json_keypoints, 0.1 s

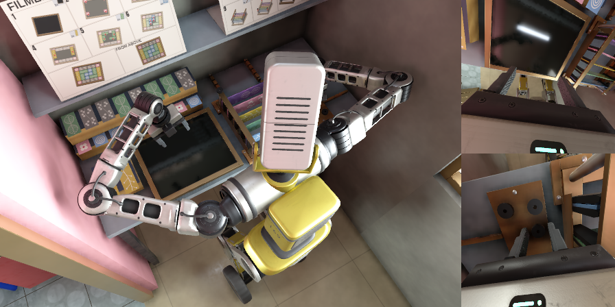R 304 -411 846, -15 5 -99, 8 100 4, 39. L 388 149 1048, -2 -21 -98, 0 -98 21, 85. Base. Camera -210 321 2049, 38 -25 -89, -57 -82 -1
{"right": {"points": [321.5, -416.9, 964.7, 301.6, -440.6, 845.1, 306.1, -381.6, 847.3]}, "left": {"points": [390.3, 174.5, 1165.1, 387.4, 97.9, 1058.9, 387.8, 200.8, 1036.8]}, "base": [0.0, 0.0, 0.000]}

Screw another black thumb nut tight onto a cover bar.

{"right": {"points": [321.4, -416.7, 964.9, 303.0, -421.0, 846.0, 304.6, -400.9, 846.8]}, "base": [-0.2, 0.0, 0.000]}
